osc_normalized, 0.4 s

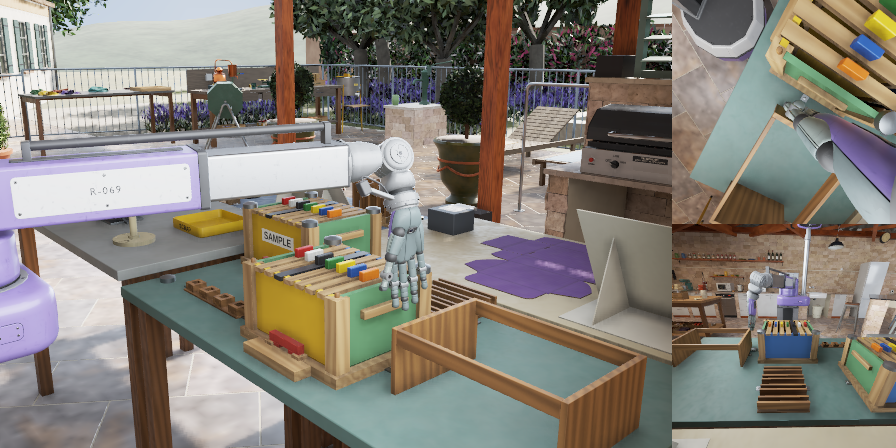R 698 -324 1005, -14 -86 -48, 9 47 -88, 26, tips 55 104 75, 27 140 92, 4 150 97, -18 142 93, -40 120 81. Base. Camera -146 -1085 1398, 62 74 -25, 76 -65 0

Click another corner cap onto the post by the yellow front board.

[-0.017, -0.004, -0.347, 0.054, -0.078, 0.021, 0.43, 0.000, 0.000, 0.000, 0.000, 0.000, 0.000, 0.000, 0.000, 0.000, 0.001, 0.006, -0.007, 0.000, 0.000, 0.000, 0.000, 0.000, 0.000]
